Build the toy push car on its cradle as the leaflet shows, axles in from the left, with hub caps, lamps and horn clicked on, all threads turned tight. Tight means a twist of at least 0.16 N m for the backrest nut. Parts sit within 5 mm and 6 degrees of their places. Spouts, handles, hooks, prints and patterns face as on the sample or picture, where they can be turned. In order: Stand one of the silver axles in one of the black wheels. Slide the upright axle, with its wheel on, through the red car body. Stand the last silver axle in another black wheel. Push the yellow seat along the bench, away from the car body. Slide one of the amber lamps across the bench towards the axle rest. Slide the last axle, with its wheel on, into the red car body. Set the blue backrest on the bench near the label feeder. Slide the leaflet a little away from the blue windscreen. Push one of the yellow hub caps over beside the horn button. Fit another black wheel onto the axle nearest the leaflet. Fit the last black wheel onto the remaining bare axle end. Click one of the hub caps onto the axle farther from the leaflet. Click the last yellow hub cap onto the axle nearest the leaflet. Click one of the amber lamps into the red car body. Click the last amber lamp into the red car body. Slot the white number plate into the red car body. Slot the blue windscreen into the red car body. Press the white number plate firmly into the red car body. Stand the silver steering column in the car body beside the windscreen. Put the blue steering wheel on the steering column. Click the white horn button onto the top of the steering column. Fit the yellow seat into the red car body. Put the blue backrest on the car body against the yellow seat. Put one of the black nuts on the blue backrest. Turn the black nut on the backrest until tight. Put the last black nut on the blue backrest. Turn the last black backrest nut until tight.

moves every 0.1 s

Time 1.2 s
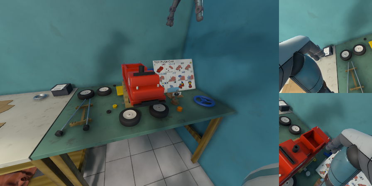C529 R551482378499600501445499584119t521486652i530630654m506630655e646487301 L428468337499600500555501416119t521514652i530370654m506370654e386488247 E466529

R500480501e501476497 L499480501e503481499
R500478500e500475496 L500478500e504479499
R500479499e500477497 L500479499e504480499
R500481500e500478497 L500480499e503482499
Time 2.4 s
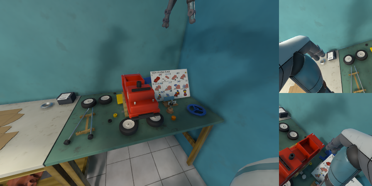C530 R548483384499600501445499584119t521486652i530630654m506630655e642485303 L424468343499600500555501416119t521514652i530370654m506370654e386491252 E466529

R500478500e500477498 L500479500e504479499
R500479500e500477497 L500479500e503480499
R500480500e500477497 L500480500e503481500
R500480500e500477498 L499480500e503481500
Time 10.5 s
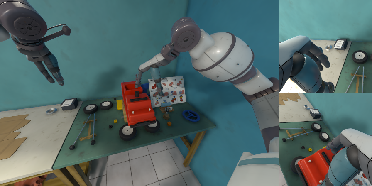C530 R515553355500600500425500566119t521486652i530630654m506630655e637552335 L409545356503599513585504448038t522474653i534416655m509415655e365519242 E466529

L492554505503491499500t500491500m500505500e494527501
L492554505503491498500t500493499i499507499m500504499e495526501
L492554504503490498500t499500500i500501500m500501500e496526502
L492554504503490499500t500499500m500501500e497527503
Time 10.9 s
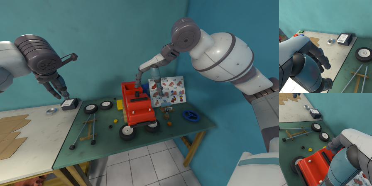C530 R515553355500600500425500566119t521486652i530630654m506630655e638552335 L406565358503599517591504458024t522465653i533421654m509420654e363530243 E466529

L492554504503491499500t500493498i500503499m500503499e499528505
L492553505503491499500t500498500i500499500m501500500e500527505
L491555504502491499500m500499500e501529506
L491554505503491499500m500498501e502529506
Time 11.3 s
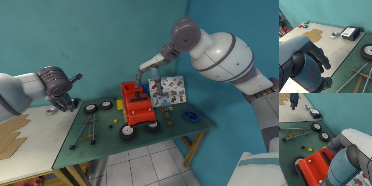C530 R515553355500600500425500566119t521486652i530630654m506630655e637552335 L402590360502598522596504473022t521463653i533421654m509420654e363542244 E466529

L492554505503490498500i500499500e502529505
L492553504503490498500e503529505
L492554504503491499500e504530505
L492554504503491499500e505530505
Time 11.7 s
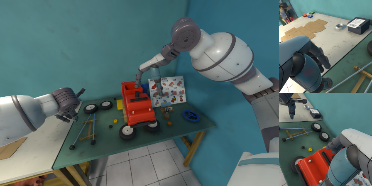C530 R515553355500600500425500566119t521486652i530630654m506630655e637552335 L398613362501597526599502487024t521464653i533420654m509419655e364555246 E466529

L492553504503491499500e506530506
L492551504503491499500e507529506
L493547504503492499500
L495534503502494500500e507527503
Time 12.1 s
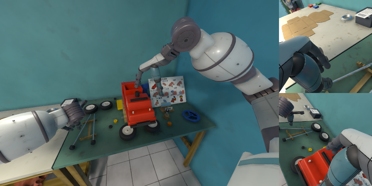C530 R515553355500600500425500566119t521486652i530630654m506630655e637552335 L395634364500595530600500499024t521464653i533420654m509419655e367567248 E466529

L497523501501496500500
L499510501501498500500
L499503500
hold
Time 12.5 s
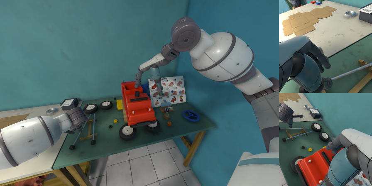C530 R515553355500600500425500566119t521486652i530630654m506630655e637552335 L394640365499595531600500503024t521464653i533420654m509419655e368572249 E466529

hold
L499508506
L498516511
L499523511
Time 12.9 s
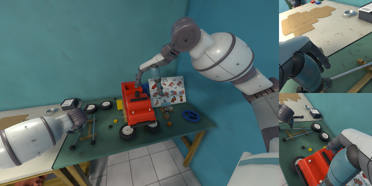C529 R515553355500600500425500566119t521486652i530630654m506630655e637552335 L394644367499595531600500503024t521464653i533420654m509419655e369574250 E466529

L499523508e506509505
L499520505
L500514503
L500508501
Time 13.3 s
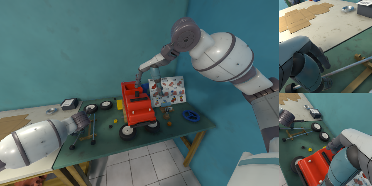C530 R515553355500600500425500566119t521486652i530630654m506630655e637552335 L393652369499595531600500503024t521464653i533420654m509419655e372578252 E466529

L500503500
hold
hold
Lt500496500i500503500m500504500
Lt500495500i500504500m500505500
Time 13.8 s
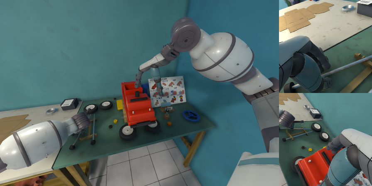C530 R515553355500600500425500566119t521486652i530630654m506630655e637552335 L393653369499595531600500503021t521462653i533421654m509421655e372578252 E466529

Lt500495500i500504500m500505500
Lt500495500i500504500m500506500
Lt500496500i500504500m500505500
Lt500496500i500504500m500506500
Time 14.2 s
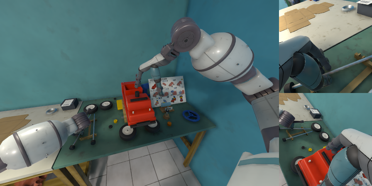C530 R515553355500600500425500566119t521486652i530630654m506630655e637552335 L393653369499595531600500503009t522457653i533426655m509428655e372578252 E466529

Lt500495500i500505500m500506500
Lt500495500i500505500m500506500
Lt500500499i500505500m500500499
Lt500501499i500505500
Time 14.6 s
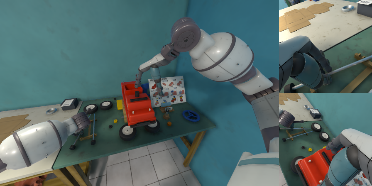C530 R515553355500600500425500566119t521486652i530630654m506630655e637552335 L393653369499595531600500503005t522456654i534431655m509430655e372578252 E466529

Lt500497499i500501500m500503499
Lt501486496i499504498m499508497
Lt502475492i498508496m499513495
Lt503469488i497512494m499515492
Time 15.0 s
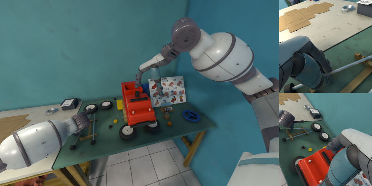C530 R515553355500600500425500566119t521486652i530630654m506630655e637552335 L393653369499595531600500503001t522454653i533432654m509432655e372578252 E466529

L500500500
Lt503472489
hold
Li498511496m496516492
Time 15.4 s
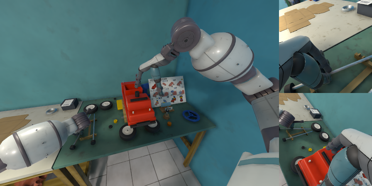C530 R515553355500600500425500566119t521486652i530630654m506630655e637552335 L394653369499595531600500503001t522453653i533433654m511432655e372578252 E466529

hold
L500494500
L500482500
L501472503499502502500e497483503
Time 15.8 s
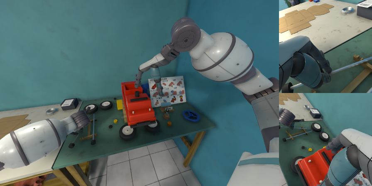C530 R515553355500600500425500566119t521486652i530630654m506630655e638552335 L394648369499595531600501503000t522452653i532435653m507431655e371577252 E466529

L504468508498505505500e500478509
L508472513497509509500e504479514
L511479516496511512500t500480492
L512486518495513513500t499483493i499507497m501513493
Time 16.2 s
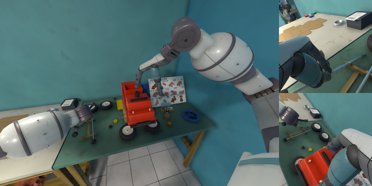C529 R515553355500600500425500566119t521486652i530630654m506630655e637552335 L396638374491596528599512491000t524449652i532435653m507434655e372569257 E466529

L512487519495513513500t499481492i499508497m501513493
L511488518495513513500t499478490i499509496m500514492
L511487517496513514500i498509496e511483517
L512487517496513514500t497478490e511482516
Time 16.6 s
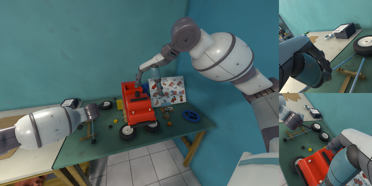C530 R515553355500600500425500566119t521486652i530630654m506630655e637552335 L401632382475594524590532469000t525448652i533436653m508435654e378563265 E466529

L512486518496513513500t497478490m499514492e511483515
L512487518496513513500t500476490m499512494e511485514
L510487518496513513500e510484513
L511487517496513513500e510484512
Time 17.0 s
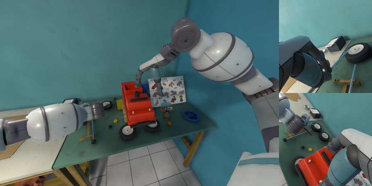C530 R515553355500600500425500566119t521486652i530630654m506630655e637552335 L405627390462589524574545451000t525448652i533435653m507435654e382556271 E466529

L511486517496513514500e510484511
L511485518495513514500e511483512
L511486518495513513500e511484512
L511486518496513513500e511484511
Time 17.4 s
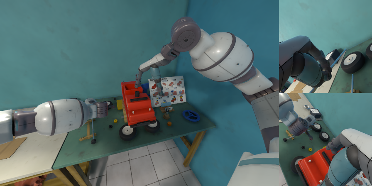C530 R515553355500600500425500566119t521486652i530630654m506630655e637552335 L409620397449582527553554435000t525447652i533435653m507436654e387549276 E466529

L510485518496513513500
L509486518495513513500
L508486518495513513500
L509486518496513513500
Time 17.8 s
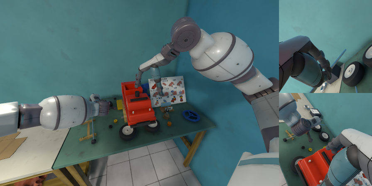C530 R515553355500600500425500566119t521486652i530630654m506630655e637552335 L412614405439573532529558423000t525447652i533435653m507436654e391543280 E466529

L508486518496513513500e502497501
L507486518495513513500e501497500
L506486519496514513500e501494500
L506486519496514512500e499498499
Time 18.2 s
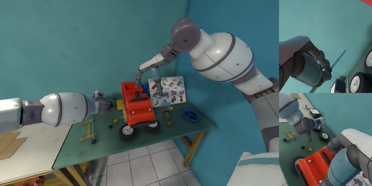C530 R515553355500600500425500566119t521486652i530630654m506630655e638552335 L415608414433562540502555417000t525447652i533435653m507436654e393540281 E466529

L506487519496514512500e498501499
L504485519496514513500
L504485520496514513500e499495498
L504485520495514512500e499499499
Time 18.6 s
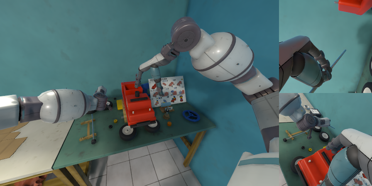C530 R515553355500600500425500566119t521486652i530630654m506630655e637552335 L417602421431553548479549415000t525447652i533435653m507436654e393539281 E466529

L503488520495514512500
L502488521496514512500
L502489523496514512500e503497502
L502490523496514513500e502502502
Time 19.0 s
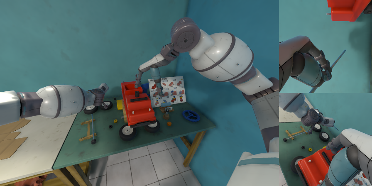C530 R515553355500600500425500566119t521486652i530630654m506630655e637552335 L419596432433543560451535420000t525447652i533434653m507436654e395537282 E466529

L500490523496514513500
L499490524496514512500
L499489526496514512500
L499493526496514513500
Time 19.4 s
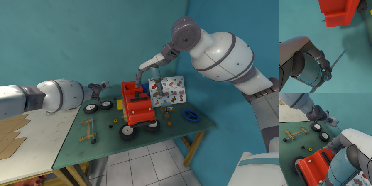C530 R515553355500600500425500566119t521486652i530630654m506630655e637552335 L419591443438535571431519430000t525447652i533434653m507436654e398535285 E466529

L498493526496514513500
L498496526496513512500
L497500525496512511500
L498508518497509508500
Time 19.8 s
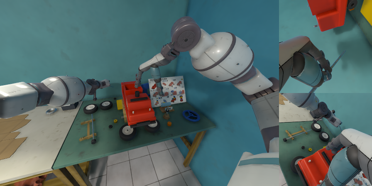C530 R515553355500600500425500566119t521486652i530630654m506630655e637552335 L418590454446529579418502443000t525447652i533434653m507436654e405537289 E466529

L498513509499504504500
L499514502
hold
L499501499500500500500
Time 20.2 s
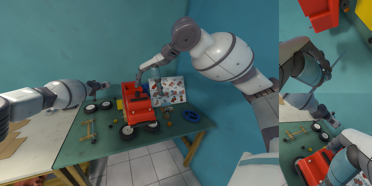C530 R515553355500600500425500566119t521486652i530630654m506630655e638552335 L418594455447528580417500445000t525447652i533434653m507436654e407543291 E466529

hold
hold
L500500499
L497500497 B501500498
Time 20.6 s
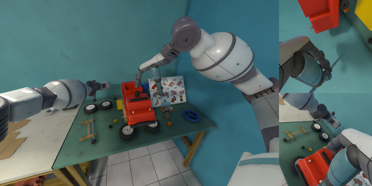C530 R515553355500600500425500566119t521486652i530630654m506630655e637552335 L418594455447528580416500445000t525447652i533434653m507436654e407543291 E466529

L494499494500499500500 B503500495
L491499491 B505501493
L489500488500498500500 B507501491
L484501485500497500500e486489490 B508501489
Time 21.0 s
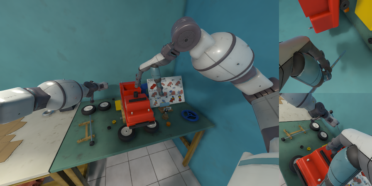C529 R515553355500600500425500566119t521486652i530630654m506630655e637552335 L414594451445528579418500443000t525447652i533434653m507436654e402541287 E466529

L483500483500497500500e485487489 B510501486
L482499480500497500500e482487485 B511501484
L480502476500497500500e480486483 B512501482
L478499475500496500500e479486481 B513501481
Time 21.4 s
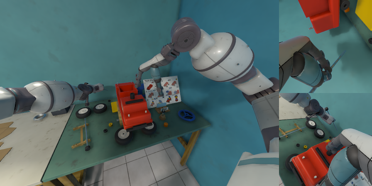C530 R515553355500600500425500566119t521486652i530630654m506630655e637551335 L405594442442527577420500440000t525447652i533434653m507436654e394536280 E466529

L477500472499496500500e478487480 B515501480
L476499471500496500500e478488479 B515501478
L474501469500495500500 B516501477
L475500468500495500500 B516502476
